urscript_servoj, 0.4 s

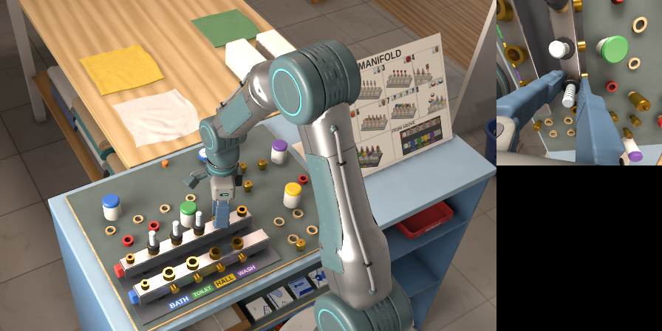R joints -2 25 121 1 34 115, 483 17 76, 0 1 -100, 92 -40 0, 25. Torso joints 214. Base. Camera -330 502 1172, 59 -40 -70, -52 -85 5
servoj([-0.0318, 0.4284, 2.1103, 0.0169, 0.5995, 2.0004])
rq_move(183)
set_torso([0.214])
set_base([0.000, 0.000, 0.0000])

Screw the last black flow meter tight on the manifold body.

servoj([-0.0278, 0.4272, 2.1092, 0.0011, 0.6107, 2.3073])
rq_move(200)
